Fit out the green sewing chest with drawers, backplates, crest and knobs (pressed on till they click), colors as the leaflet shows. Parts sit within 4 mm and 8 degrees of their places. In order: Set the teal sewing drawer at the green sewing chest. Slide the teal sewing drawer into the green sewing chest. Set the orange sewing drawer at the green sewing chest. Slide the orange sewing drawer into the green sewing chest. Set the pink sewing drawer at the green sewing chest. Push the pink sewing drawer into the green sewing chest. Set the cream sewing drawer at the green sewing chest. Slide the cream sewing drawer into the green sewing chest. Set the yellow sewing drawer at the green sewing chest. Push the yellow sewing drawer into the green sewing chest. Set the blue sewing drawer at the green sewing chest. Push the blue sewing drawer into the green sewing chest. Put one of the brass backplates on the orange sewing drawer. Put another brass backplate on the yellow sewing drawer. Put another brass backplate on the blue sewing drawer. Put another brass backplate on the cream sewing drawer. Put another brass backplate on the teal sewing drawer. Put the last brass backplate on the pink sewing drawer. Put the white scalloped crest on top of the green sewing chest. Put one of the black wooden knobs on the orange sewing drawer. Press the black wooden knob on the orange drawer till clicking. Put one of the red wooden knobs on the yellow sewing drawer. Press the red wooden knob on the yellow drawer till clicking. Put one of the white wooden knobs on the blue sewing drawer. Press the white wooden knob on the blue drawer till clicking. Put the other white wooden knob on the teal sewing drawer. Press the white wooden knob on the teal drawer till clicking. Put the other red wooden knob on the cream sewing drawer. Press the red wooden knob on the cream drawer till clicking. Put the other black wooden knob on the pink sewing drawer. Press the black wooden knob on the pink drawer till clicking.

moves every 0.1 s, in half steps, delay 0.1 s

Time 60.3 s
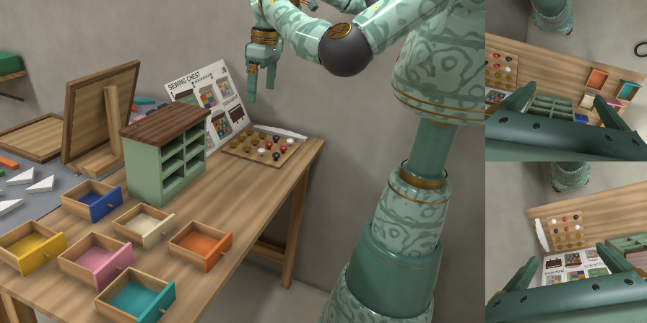C529 R541579583499600500457500410110e611543590 L518588486501600500458500409110e549542421

hold
B501502499
B502509497
B504518494
B506526491
R496498493 L496502493 B508534488
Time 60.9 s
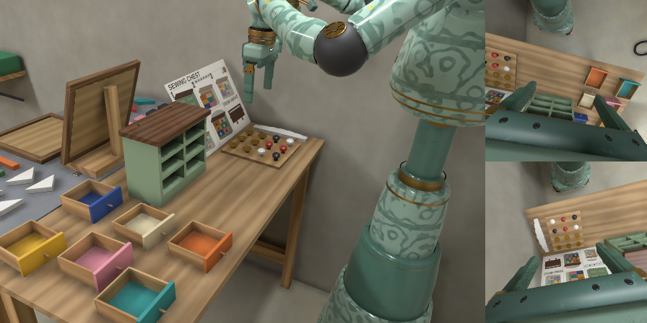C529 R538579580499600500456499410110e608543585 L514588483500600500456500410110e543542418

B510542486
B512548484
B513553482
B514557481
B514558480
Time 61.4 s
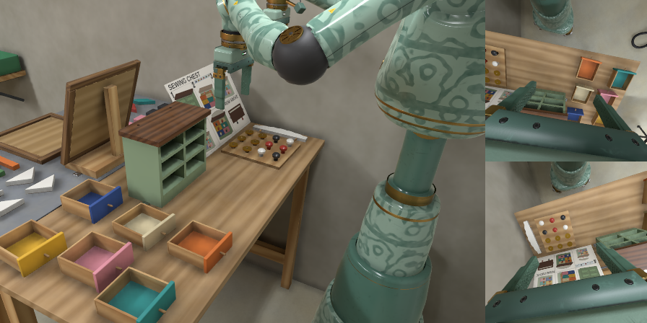C529 R526579565499600500451499413110e597543566 L496588470501600500451500413110e522542403

B514558480
R502500500 B514558481
B513555482
B513553482
B511547484
